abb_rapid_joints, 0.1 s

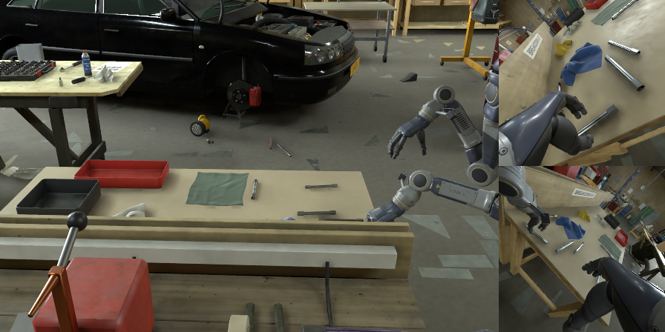R joints 97 12 -38 131 41 -111 -33, 294 -376 1028, 0 0 -100, 100 0 0, 96, tips 15 -12 123, 21 106 124, 4 106 125, -13 107 122, -28 104 102. L joints -37 34 -13 60 -17 -64 44, 507 -139 857, 0 0 -100, -98 17 0, 39, tips 15 -20 125, 24 -74 126, 6 -74 126, -10 -40 66, -21 -39 60. Torso joints 672. Base. Camera 1175 1090 1744, -18 -89 -43, -98 20 -1
T_ROB_R: MoveAbsJ [97.0,11.6,-38.3,130.9,41.1,-111.1,-32.6], vmax, fine, tool0;
T_ROB_R: g_MoveTo 96.0;
T_ROB_R: Set_thumb [14.9,-12.0,123.1];
T_ROB_R: Set_index [21.1,105.6,124.2];
T_ROB_R: Set_middle [3.9,106.3,125.3];
T_ROB_R: Set_ring [-12.6,106.7,121.6];
T_ROB_R: Set_little [-28.2,104.3,102.2];
T_ROB_L: MoveAbsJ [-37.2,33.5,-13.3,59.9,-17.2,-64.4,43.8], vmax, fine, tool0;
T_ROB_L: g_MoveTo 39.0;
T_ROB_L: Set_thumb [15.2,-19.8,124.5];
T_ROB_L: Set_index [24.0,-73.6,125.8];
T_ROB_L: Set_middle [5.8,-74.1,125.7];
T_ROB_L: Set_ring [-10.1,-39.9,66.0];
T_ROB_L: Set_little [-21.2,-39.5,59.5];
Set_torso [672.3];
Set_base [0.0,0.0,0.0];

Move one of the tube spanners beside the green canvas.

T_ROB_L: MoveAbsJ [-37.5,33.4,-13.2,59.4,-17.8,-64.3,45.0], vmax, fine, tool0;
T_ROB_L: g_MoveTo 31.7;
T_ROB_L: Set_thumb [15.2,-22.6,123.5];
T_ROB_L: Set_index [23.5,-70.2,125.3];
T_ROB_L: Set_middle [5.8,-72.0,125.1];
T_ROB_L: Set_ring [-10.4,-40.4,66.2];
T_ROB_L: Set_little [-20.9,-39.4,59.5];
